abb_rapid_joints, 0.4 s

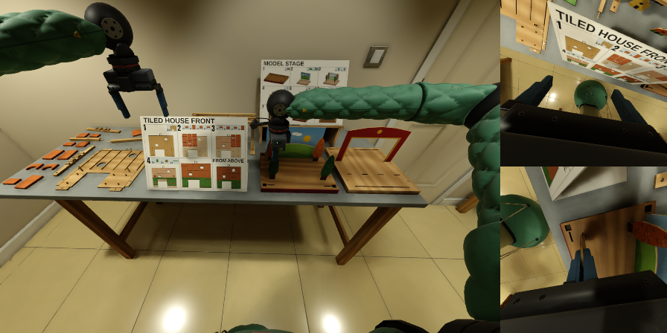R joints 102 47 -100 121 -85 85 -11, 651 -150 116, 0 0 -100, 99 -11 0, 3. L joints 114 56 -96 112 -72 98 -123, 687 276 298, 0 0 -100, 0 -100 0, 110. Torso joints 553. Base. Camera 146 -7 517, 75 -7 -65, -9 -100 0
T_ROB_R: MoveAbsJ [101.8,47.1,-100.3,120.9,-84.6,84.6,-10.6], vmax, fine, tool0;
T_ROB_R: g_MoveTo 3.2;
T_ROB_L: MoveAbsJ [114.5,55.8,-96.2,112.1,-72.3,97.6,-123.1], vmax, fine, tool0;
T_ROB_L: g_MoveTo 110.0;
Set_torso [553.4];
Set_base [0.0,0.0,0.0];

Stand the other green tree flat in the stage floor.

T_ROB_R: MoveAbsJ [101.4,47.0,-100.5,120.9,-85.1,84.3,-10.5], vmax, fine, tool0;
T_ROB_R: g_MoveTo 17.2;
